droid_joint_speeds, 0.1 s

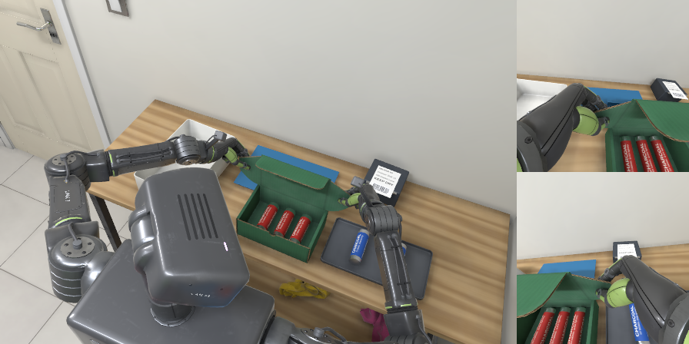R joints 36 37 -29 99 46 -58 65, 593 -169 166, 18 66 -73, 95 -30 -4, 0, tips 14 39 123, 23 50 125, 9 53 125, -10 40 60, -21 39 54. L joints 72 49 -83 95 54 -33 89, 604 130 168, 14 -68 -72, -97 -23 2, 0, tips 13 -39 124, 22 -51 124, 1 -52 124, -10 -40 61, -21 -40 55. Torso joints 447. Base. Camera -195 -221 1114, 62 24 -75, 39 -92 2

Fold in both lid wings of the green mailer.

[-0.21, -0.22, 0.01, 0.46, -1.08, -0.49, 1.00, 1.00, 0.000, 0.000, 0.000, 0.000, 0.000, 0.000, 0.000, 0.000, 0.000, 0.001, 0.004, -0.009, 0.000, 0.000, 0.000, -0.33, -0.07, 0.32, 0.49, -1.11, -0.89, 1.24, 1.00, 0.000, 0.000, 0.000, 0.000, 0.000, 0.000, 0.000, 0.000, 0.000, 0.001, -0.005, -0.016, -0.002, -0.007, -0.010, 0.000, 0.000, 0.000, 0.00]
